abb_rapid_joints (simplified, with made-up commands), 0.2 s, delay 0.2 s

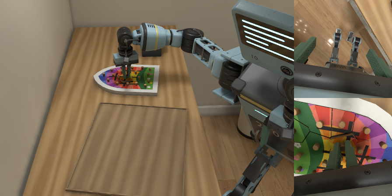R joints 128 115 -89 83 -93 96 -100, 209 -755 53, 0 0 -100, 93 -38 0, 11. L joints 140 27 -60 114 -57 115 -81, 350 107 289, 0 0 -100, 0 -100 0, 110. Torso joints 331. Base. Camera 1004 322 915, -52 -61 -60, -76 66 -1
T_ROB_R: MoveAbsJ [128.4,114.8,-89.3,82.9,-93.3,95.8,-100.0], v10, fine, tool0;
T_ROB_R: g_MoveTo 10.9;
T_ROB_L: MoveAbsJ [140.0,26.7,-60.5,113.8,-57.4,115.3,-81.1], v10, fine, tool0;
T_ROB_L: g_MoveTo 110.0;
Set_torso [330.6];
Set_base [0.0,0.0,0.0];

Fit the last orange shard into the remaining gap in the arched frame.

T_ROB_R: MoveAbsJ [128.2,114.9,-90.5,83.0,-93.0,94.4,-100.4], v30, fine, tool0;
T_ROB_R: g_MoveTo 6.0;
